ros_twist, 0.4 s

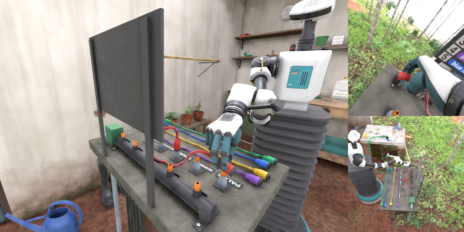R 723 -173 128, 32 7 -95, 94 -19 30, 19, tips 15 31 123, 24 66 125, 5 64 124, -11 43 56, -22 41 51. Base. Camera 1090 -98 358, -81 -51 -29, -54 84 2

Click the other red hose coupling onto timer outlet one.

twist: {linear: {x: 0.013, y: -0.016, z: 0.054}, angular: {x: -0.56, y: -0.18, z: 0.38}}
gripper: {position: 0.004}
thumb: {thumb_x: 0.000, thumb_y: 0.000, thumb_z: 0.000}
index: {index_x: 0.000, index_y: 0.000, index_z: 0.000}
middle: {middle_x: 0.000, middle_y: 0.000, middle_z: 0.000}
ring: {ring_x: 0.000, ring_y: 0.000, ring_z: 0.000}
little: {little_x: 0.000, little_y: 0.000, little_z: 0.000}
cmd_vel: {linear: {x: 0.000, y: 0.000}, angular: {z: 0.000}}
